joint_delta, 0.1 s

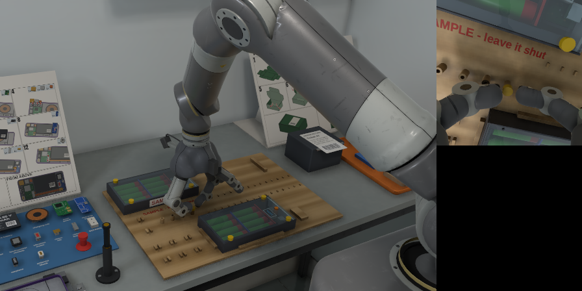R joints -42 51 -39 101 28 51 42, 604 111 27, 1 -3 -100, 29 -96 3, 13, tips 0 -20 157, 30 124 157, 0 17 160, -30 124 157. Torso joints 756. Camera -261 594 720, 75 -47 -47, -49 -87 7

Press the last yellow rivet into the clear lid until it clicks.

R500500501501501498500499t500502501i500500500m500498500r500500500
